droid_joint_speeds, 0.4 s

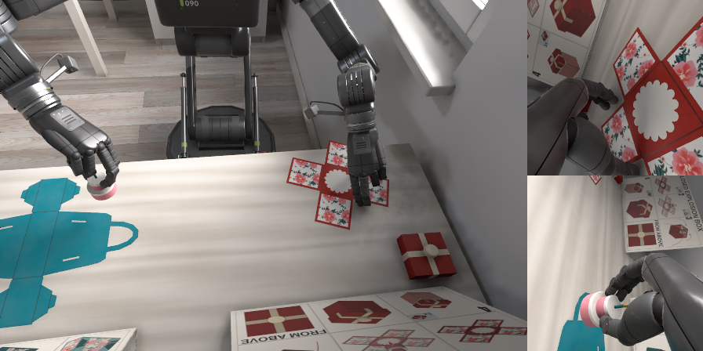R joints 94 47 -74 86 93 -57 -38, 630 -190 123, 34 -4 -94, 36 93 9, 25, tips 15 26 124, 23 65 125, 6 67 125, -10 43 56, -22 42 51. L joints 45 39 -20 102 23 -83 -1, 597 361 15, 13 40 -91, -97 23 -4, 84, tips 14 3 124, 23 -96 126, 6 -96 125, -10 -40 66, -21 -39 60. Torso joints 183. Base. Camera 979 68 638, -55 8 -83, 7 100 6

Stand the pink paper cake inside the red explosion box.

[0.00, 0.00, 0.00, -0.01, 0.00, 0.00, 0.00, 0.89, 0.000, 0.000, 0.000, 0.000, 0.000, 0.000, 0.000, 0.000, 0.000, 0.000, 0.000, 0.000, 0.000, 0.000, 0.000, -0.02, -0.04, -0.04, 0.06, -0.06, -0.04, 0.06, 0.35, -0.001, -0.032, 0.003, 0.001, 0.010, 0.002, 0.000, 0.009, 0.000, 0.000, 0.001, -0.010, 0.002, 0.000, -0.007, 0.000, 0.000, 0.000, 0.000]
